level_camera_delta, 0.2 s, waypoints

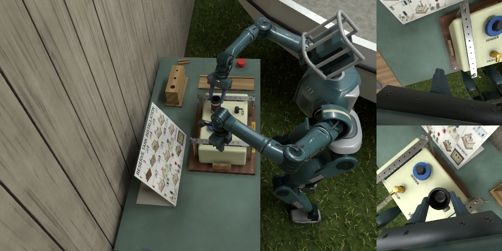R 37 1359 1256, -22 91 -34, -85 0 53, 51. L 43 1302 915, 1 100 0, 61 0 79, 0. Base. Camera 1593, -6 78 63, 100 8 0

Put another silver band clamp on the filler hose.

R500524500500500500495 L500500500500500500501 B500500500
